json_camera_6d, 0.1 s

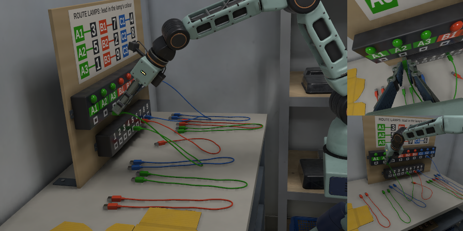R -160 -29 1223, -59 69 42, 27 -32 91, 14. Base. Camera 570, -7 -95 -32
{"arm": {"position": [-0.160, -0.029, 1.223], "rotation": [-0.761, -0.648, -0.005, 0.271, -0.324, 0.906], "gripper": 0.014}, "base": [0.000, 0.000, 0.000]}

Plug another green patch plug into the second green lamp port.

{"arm": {"position": [-0.168, -0.029, 1.225], "rotation": [-0.756, -0.654, -0.009, 0.271, -0.325, 0.906], "gripper": 0.000}, "base": [0.000, 0.000, 0.000]}
